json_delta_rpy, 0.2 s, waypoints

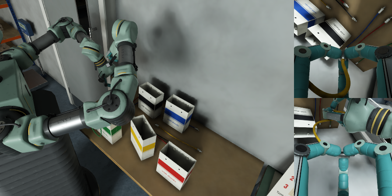R 515 -13 1325, 11 56 -82, -9 83 55, 10, tips 0 -13 132, 11 3 131, -13 8 133. L 521 35 1143, 43 -24 -87, -89 6 -46, 7, tips 0 11 132, 10 -6 131, -10 -5 131. Base. Camera 227 -730 1801, 40 62 -68, 87 -49 6

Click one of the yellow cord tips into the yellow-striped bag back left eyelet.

{"right": {"position": {"x": 7.0, "y": -44.8, "z": -58.4}, "rotation": {"roll": -1.4, "pitch": -2.8, "yaw": 2.0}, "grip": 0.00, "thumb": {"thumb_x": 0.0, "thumb_y": 2.9, "thumb_z": -1.5}, "index": {"index_x": -3.9, "index_y": 0.3, "index_z": -2.3}, "middle": {"middle_x": 7.0, "middle_y": -5.0, "middle_z": -4.3}}, "left": {"position": {"x": -0.9, "y": 9.9, "z": 41.0}, "rotation": {"roll": -15.6, "pitch": 12.1, "yaw": 11.5}, "grip": 0.04, "thumb": {"thumb_x": 0.0, "thumb_y": -17.0, "thumb_z": -14.0}, "index": {"index_x": -22.0, "index_y": 13.0, "index_z": -21.0}, "middle": {"middle_x": 22.0, "middle_y": 12.0, "middle_z": -21.0}}, "base": {"forward": 0.1, "left": -0.1, "turn_left": 0.0}}
